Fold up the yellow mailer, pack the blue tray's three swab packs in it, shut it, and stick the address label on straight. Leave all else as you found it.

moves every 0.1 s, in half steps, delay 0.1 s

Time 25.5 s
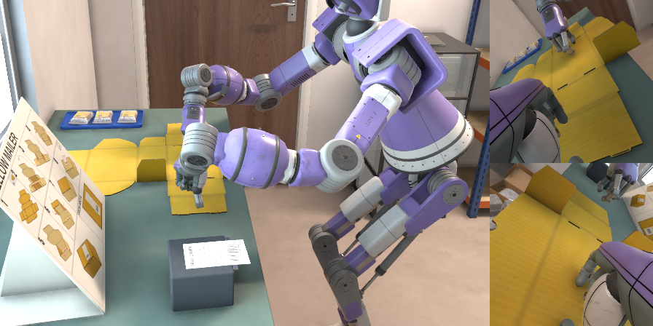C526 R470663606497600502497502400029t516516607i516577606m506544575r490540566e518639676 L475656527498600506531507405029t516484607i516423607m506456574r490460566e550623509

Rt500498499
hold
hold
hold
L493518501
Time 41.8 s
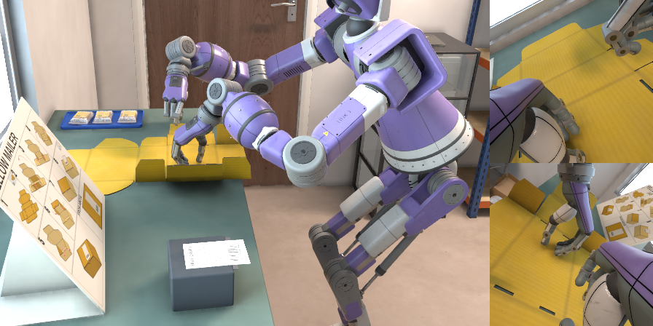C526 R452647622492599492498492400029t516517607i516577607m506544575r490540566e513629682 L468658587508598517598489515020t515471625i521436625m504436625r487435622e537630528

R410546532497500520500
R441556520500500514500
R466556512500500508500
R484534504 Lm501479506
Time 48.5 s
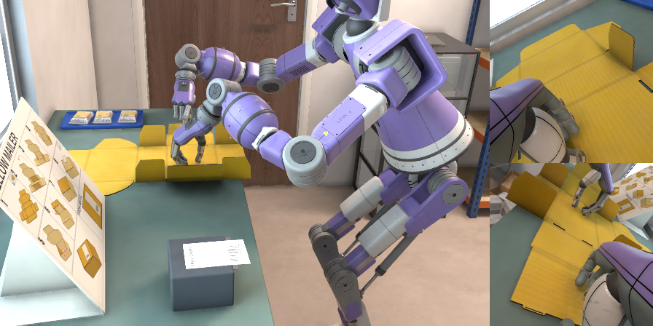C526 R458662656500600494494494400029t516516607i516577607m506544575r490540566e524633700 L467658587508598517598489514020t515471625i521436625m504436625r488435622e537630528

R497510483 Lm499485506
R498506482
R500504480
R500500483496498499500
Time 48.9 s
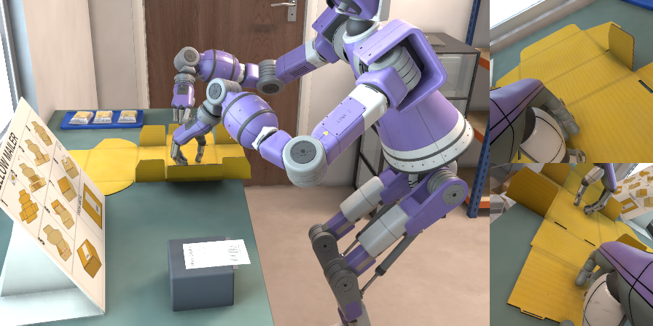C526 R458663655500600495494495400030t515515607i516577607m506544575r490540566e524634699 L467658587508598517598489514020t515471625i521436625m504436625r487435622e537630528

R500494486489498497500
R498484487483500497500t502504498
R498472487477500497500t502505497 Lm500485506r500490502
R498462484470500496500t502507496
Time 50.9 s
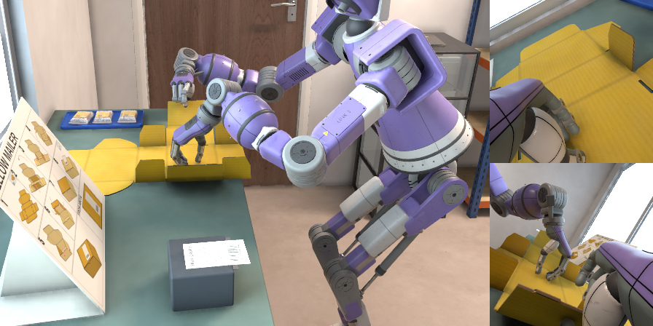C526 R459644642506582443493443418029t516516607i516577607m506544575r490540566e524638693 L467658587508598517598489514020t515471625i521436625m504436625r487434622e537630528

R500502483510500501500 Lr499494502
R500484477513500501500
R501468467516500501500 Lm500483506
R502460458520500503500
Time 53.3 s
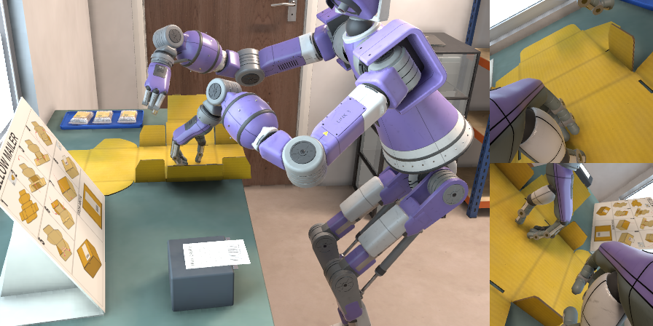C526 R437639617471596496508499400011t517528606i518565607m506544574r490540566e505619676 L467658587508598517598489514020t515471625i521436625m504437625r488435622e537630528

R493506499500502503500
R497502500
hold
Rt500501500i500499500 Lm500480506
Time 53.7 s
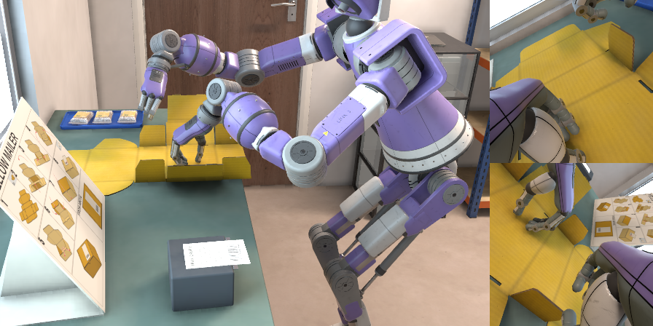C526 R435641617469595497507499400014t517526607i518568608m506544575r490540566e505619674 L467658587508598517598489514020t515471625i521436625m504437625r487435622e537630528

R491520497t500502499r500500499 Lr499497502
R482546493t500505498i500495498m500500498r500500498
R479560493t500502499i500498499m500500499r500500499
R480556495t501504499i501495498m500500498r500500498
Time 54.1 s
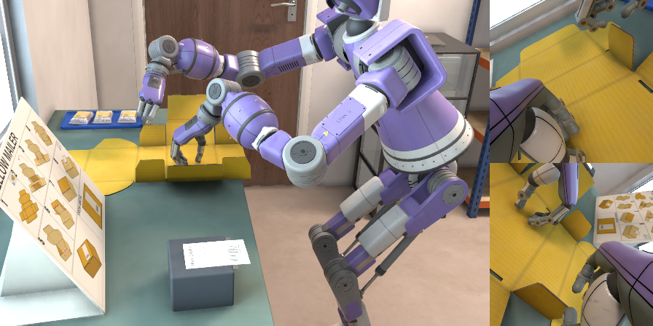C526 R433646616470595496507499400010t517529605i518565607m506544573r490540565e505620673 L467658587508598517598489514020t515471625i521436625m504437625r487435622e537630528

R486540497t500499501i500501501m500500501r500500501
Lr499498502
hold
Ri500500501
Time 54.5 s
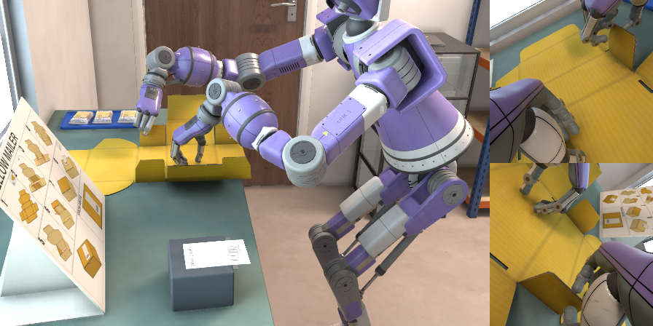C526 R432653616469595496507499400010t517529606i518565607m506543574r490540566e506621671 L467658587508598517598489514020t515471625i521436625m504437625r487435622e536630528

Rt500504500i500495500 Lm500479506
hold
Rt500504500i500495500
Ri500495500
Rt500502500i500495500
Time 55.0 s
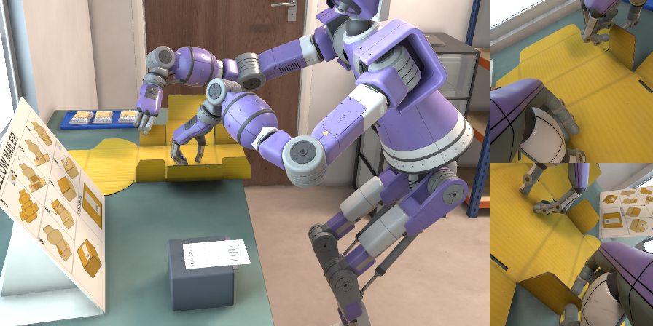C526 R432652616469595496507499400004t517533606i518560608m506544574r490540566e506621671 L467658587508598517598489514020t515471625i521436625m504437625r487435622e536630528

Rt500502500i500495500
Rt500503500i500495500
Rt500503500i501495499
Rt500500499i500498498 Lm501478506r499499501
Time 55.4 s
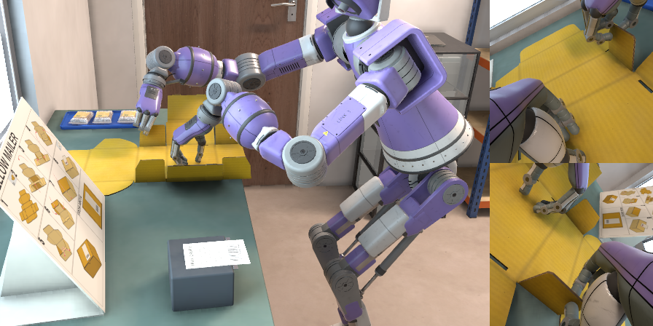C526 R432652616469595496507499400000t517535606i519555608m506544574r490540566e506621671 L467658587508598517598489514020t515471625i521436625m504436625r487435622e536630528

Rt501506496i501494496m500500498r500500498
Rt502513492i503489492m500500497r500500497
Rt502517490i503486490m500500497r500500497
Rm500500497r500500497
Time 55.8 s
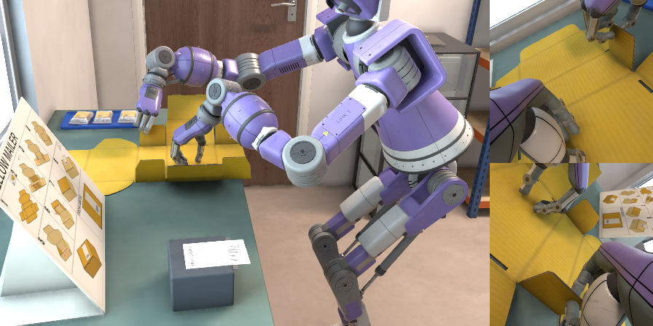C526 R432652615469595496507499400000t517537605i519552606m507544572r490540564e506621671 L467658587508598517598489514020t515471625i521436625m504437625r487435622e536630528

Rt503517490i504484489m500500497r500500497
Rm500500497r500500497
Rm500500497r500501497
R496504501m500500497r500501497
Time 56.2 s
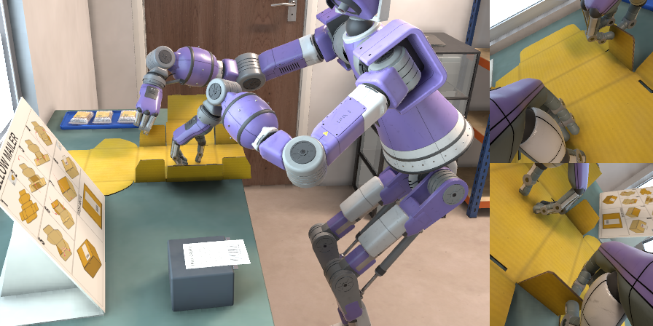C526 R432652615469595496507498400000t517537606i519552607m507544568r490540560e506621671 L467658587508598517598489514020t515471625i521436625m504436625r487435622e537630528

R500500503
R507494501m500500497r500501498 Lm500477506r500499501
R518486501
R528480503
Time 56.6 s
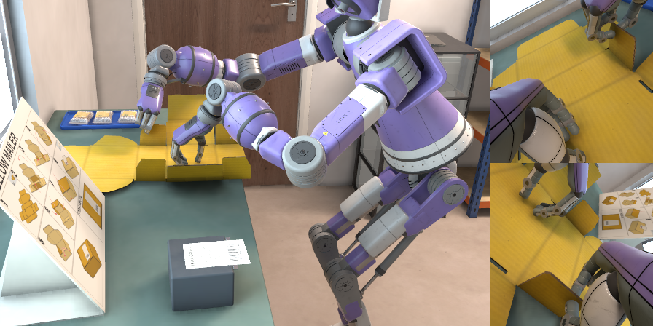C526 R433651615469595496507498400000t518538606i519552607m507544565r490542557e506622671 L467658587508598517598489514020t515471625i521436625m504437625r488435621e537630528

R538480504t502517489m500501499r500501499
R548482502t502518489i504482487m500501499
R557488502 Lr499499502
R559498502 Lm500475507
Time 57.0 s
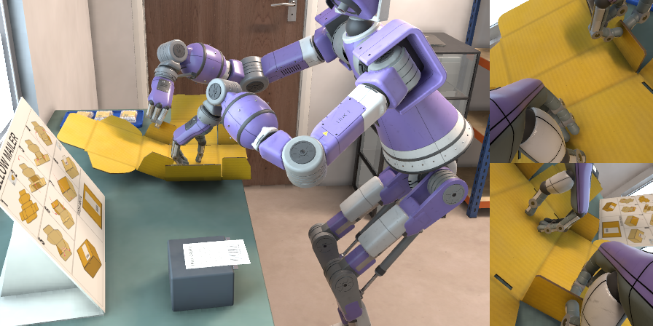C526 R441646616468595496507499400000t517538606i519551608m507545563r490543556e509625677 L468658587509598518598489514019t515471625i521436625m504438624r488436621e536630528

R558510501500498497500 Lr499498502
R555522501
R552532501t504519488i504482485 Lm500474506
R544538501 Lr499497502
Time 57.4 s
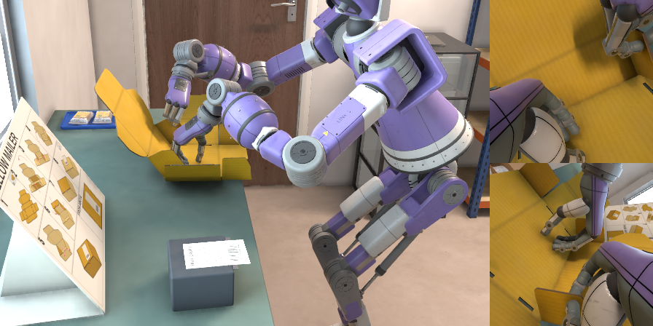C526 R453647617468595496507498400000t517538606i519551608m507545563r490543556e514631683 L468658587508598518598489514019t515471625i521436625m504438624r488436621e536630528

R528534500
Lm499474506
R494510500
R482500502 Lm499476506
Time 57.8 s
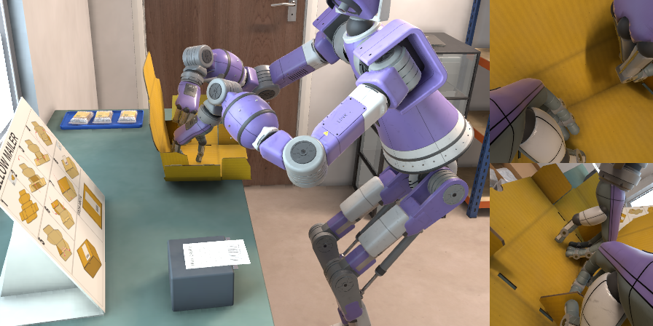C526 R458650617469595496507498400000t518537606i519551608m507545563r490543556e518635686 L468658587508598518598489514021t515471625i521436625m504435624r487436621e537630528

R470492502 Lm499477506r500496502
R462488499 Lm499478506
R458490495
R459492493 Lm499479506
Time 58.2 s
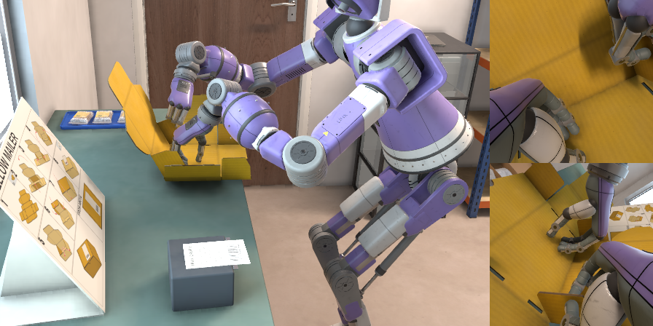C526 R453648617470595496508498400000t518537606i519551608m507545563r490543556e515632684 L468658587508598518598489514021t515471625i521436625m504435624r487436622e537630528

R467494493 Lr500495502
R476496496t502518489i504483486 Lm498480506
R486496497t501509495i502491494 Lm498480507
Rt500500499i500499500 Lm498481507r500494502
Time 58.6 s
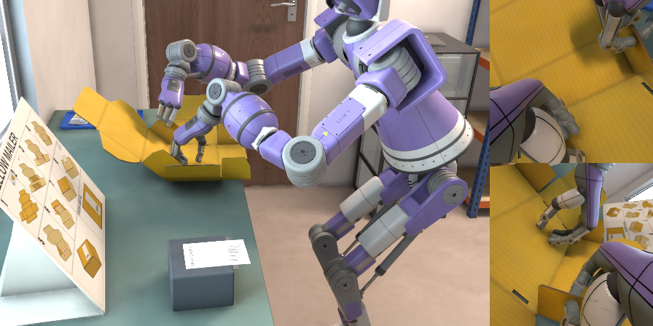C526 R447647617470595496508498400000t518537607i519551608m507545563r490543556e512629681 L468658587508598518598489514021t515471625i521436625m504435624r487436622e537630528

Rt500499500i500501500
Rt500498500i500502500
Rt500498499i500503499 Lm498482506r500494502
Rt500497500i500503500 Lr500493502
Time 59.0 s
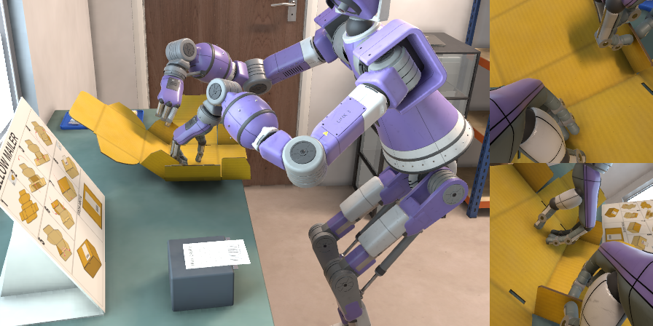C526 R447646617469595496508498400000t518535607i519553608m507545563r490543556e511628680 L467658587508598518598489514021t515471625i521436625m504435624r487436622e537630528

Rt500494501i499509500m500499505r500498504 Lm499482507
Rt500497500m500499506r500497506 Lm499483507
Rt500500499m500500506r500497507 Lr500493502
Rm500500506r500499506
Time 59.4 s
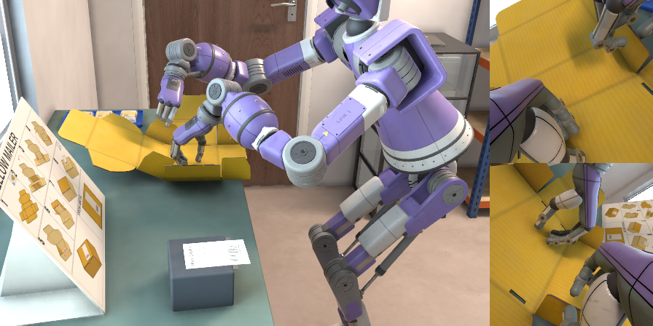C526 R447646617469595496508498400006t518531607i518561608m507544568r490540560e511628680 L467658587508598518598489514020t515471625i521436625m504435625r488436622e537630528

R501488499t500495500i499506500m500500505 Lm499484506
R508464500r500501502 Lr500492502
R520448503 Lm499484507
R531446505r500500501
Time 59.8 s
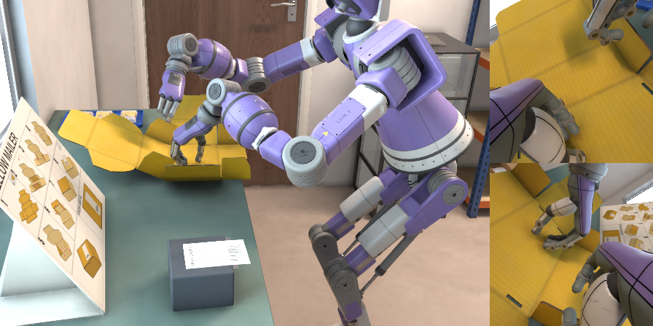C526 R449641617469595496508498400013t517527606i517567608m507544573r490540565e511627681 L467658587508598518598489514020t515471625i521436625m504435624r488436622e537630528

R552460509
R575486512m499500501
R594508516 Lr499493502
R599518516e544530555 Lm498484506
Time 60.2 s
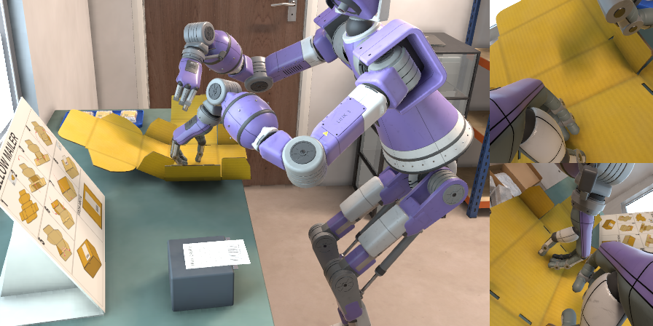C526 R462634619469595496507498400014t518526607i517568608m506544574r490540566e513628686 L467658587508598518598489514020t515471625i521436625m504436625r488435622e537630528

R601522517e549528553
R602524516 Lr499493502
R602524516 Lr499493502
R599522516 Lm499485506
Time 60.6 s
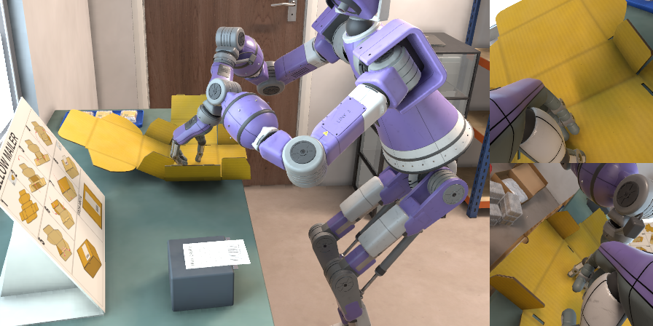C526 R484638623469595496507498400014t518526607i517568608m506544574r490540566e523634697 L467658587508598518598489514020t515471625i521436625m504436625r488435622e537630528

R574516513
R530508504 Lr499493502
hold
hold
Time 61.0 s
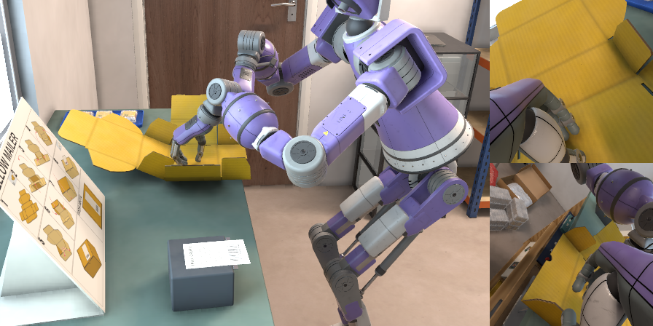C526 R497640625469595496507498400014t518526607i517568608m506544574r490540566e531637704 L467658587508598518598489514020t515471625i521436625m504435625r488435622e537630528

R496508499t500501500i500499500 Lm500486506
R497530494501504499500t500502499i500498499 Lr498493502
R496554490501508499500t500505498i501495498m500500498r500500498
R491558492t500501499i500498499m501500500r500501500
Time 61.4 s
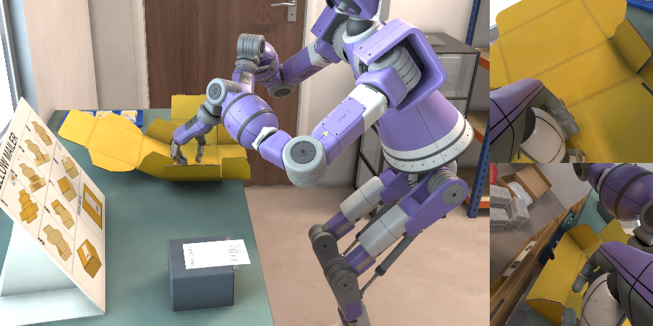C526 R497644624470595497506499400012t518528606i517567608m506544574r490540566e532638704 L467658587508598518598489514020t515471625i521436625m504436625r488435622e537630528

R487548496t500503499i500496499m500500499r500500499
R489528497t500498501i500501501m500500501r500500501 Lr499494502
hold
Rt500498501
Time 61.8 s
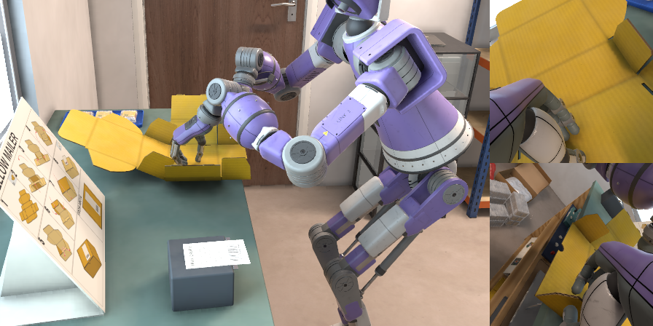C526 R496652623470595498504499400009t518529606i518564607m506543574r490540565e537641704 L467658587508598518598489514020t515471625i521436625m504436625r487435622e537630528

Rt500502500i500497500
Rt500504500i500495500
Rt500504500i500495500
Rt500503500i501495500
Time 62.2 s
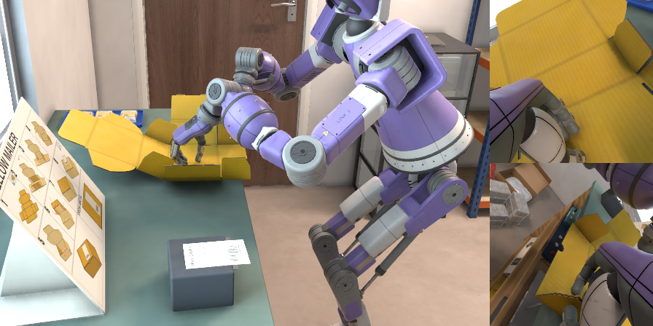C526 R496652623470595498504499400007t518531606i518562608m506544574r490540566e537641704 L467658587508598518598489514020t515471625i521436625m504436625r487435622e537630528

Rt500502500i501495500 Lr500495502
Rt500502500i501495500
Rt500503500i500495500 Lm499486506
Rt500503500i500495500
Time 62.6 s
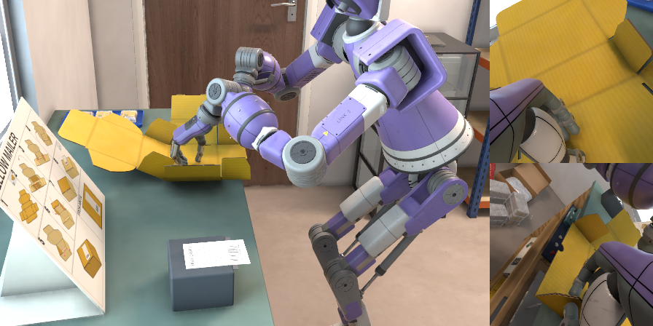C526 R496652623470595498504499400001t518534606i519556608m506544574r490540566e537641704 L467658587508598518598489514020t515471625i521436625m504436625r487435622e537630528

Rt500503500i500496499
Rt500499500i500499500
Rt501504497i501496497m500500499r500500499
Rt501511493i502489492m500500497r500500497
Rt502517489i504484488m500500497
Rt502516490m500500497r500500497
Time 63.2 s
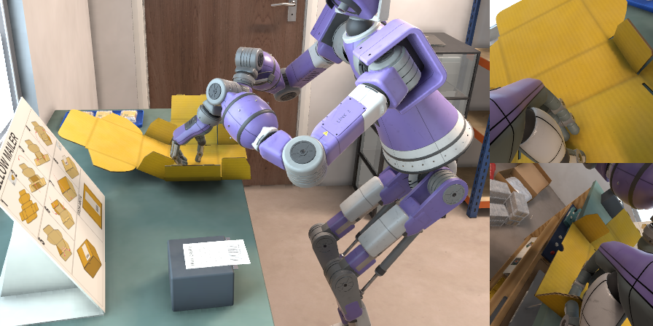C526 R496652623470595498504499400000t518537605i520552607m506544573r490540565e537641704 L467658587508598518598489514020t515471625i521436625m504436625r487435621e537630528

Rt502517490i503483488m500500497r500500497
Rm500500497
R497502500500502500500m500500497r500500497 Lr500495502
Ri504483487m500500497
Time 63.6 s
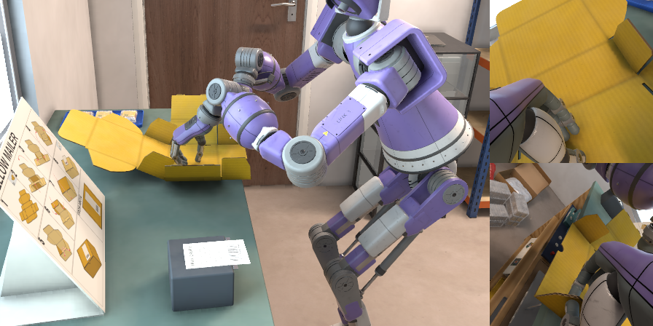C526 R496652623470595497504499400000t518538605i519552608m506544569r490540561e537642704 L467658587508598518598489514020t515471625i521436625m504436625r487435621e537630528

Rm500500497r500501497
R496500501
R490494499m500501497r500501498 Lm498486506
R482488499
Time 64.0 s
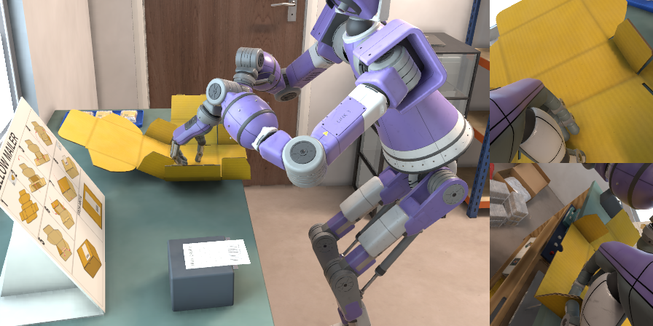C526 R496652623470595497504498400000t517538605i519552608m506544565r490541558e537642704 L467658587508598518598489514020t515471625i521436625m504436625r487435621e537630528

R470482496
R460478495r500501499
R450480491
R443482489 Lm498487506r499496502
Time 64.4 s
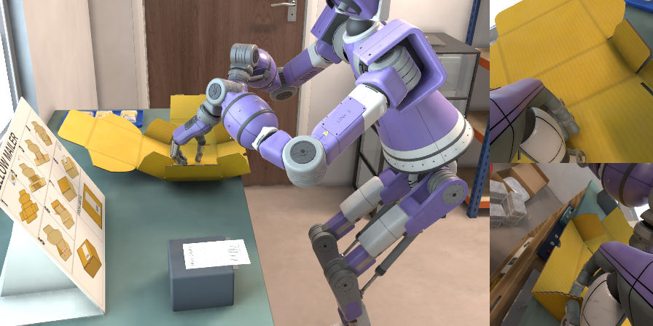C526 R491649622470595498504499400000t517538606i519552608m506545563r490542556e533640702 L467658587508598518599490514020t515471625i521436625m504435625r488434622e537630528

R439490491
R438500489 Lr500497501
R436510488
R439520488 Lm499489506r500498501
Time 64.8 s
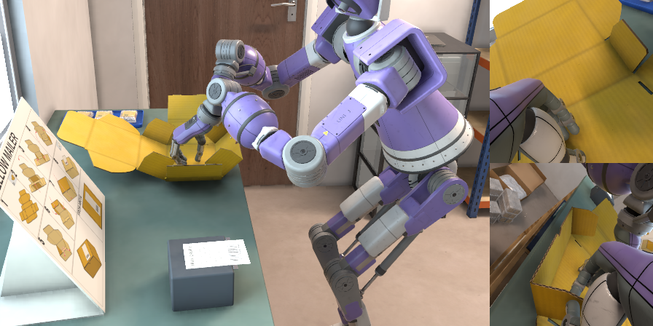C526 R480646621470595497504499400000t517538605i519551608m506545563r490543556e526637697 L467658588507598518599490514021t515471625i521436625m504434625r487434622e537630528

R449528489
R456530491 Lr500498501
R473522493 Lr500498501
hold
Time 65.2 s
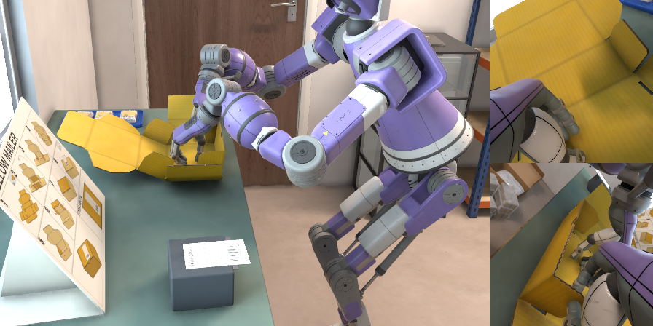C526 R470650619470595497504499400000t515538605i519551608m506545563r490543556e523637693 L467658588507598518599490514020t515471625i521436625m504435625r487434622e537630528

R494506503
R494506509 Lr500498500
hold
Lr500499500
